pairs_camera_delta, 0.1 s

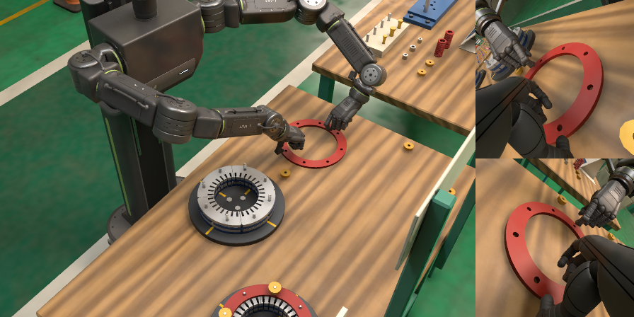R 156 -27 1611, 1 69 72, 86 -38 35, 27, tips 13 12 90, 13 67 92, 5 36 63, -8 34 56, -18 33 50. L 316 -97 1676, 1 69 72, 86 -38 35, 27, tips 14 -12 90, 13 -66 91, 5 -37 63, -8 -34 56, -18 -33 50. Base. Camera 1172, -1 -69 -72

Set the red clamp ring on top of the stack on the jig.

R: position x=-1 y=+2 z=+1 grip=+1 thumb thumb_x=+0 thumb_y=+0 thumb_z=+0 index index_x=+0 index_y=+0 index_z=-1 middle middle_x=+0 middle_y=+0 middle_z=+0 ring ring_x=+0 ring_y=+0 ring_z=+1 little little_x=+0 little_y=+0 little_z=+0 | L: position x=-2 y=+0 z=+1 rotation rx=+0.0 ry=+0.0 rz=-0.1 thumb thumb_x=+0 thumb_y=+0 thumb_z=+0 index index_x=+0 index_y=+0 index_z=+0 middle middle_x=+0 middle_y=+0 middle_z=+0 ring ring_x=+0 ring_y=+0 ring_z=+0 little little_x=+0 little_y=-1 little_z=-1 | base forward=+0 left=+0 turn_left=+0.0
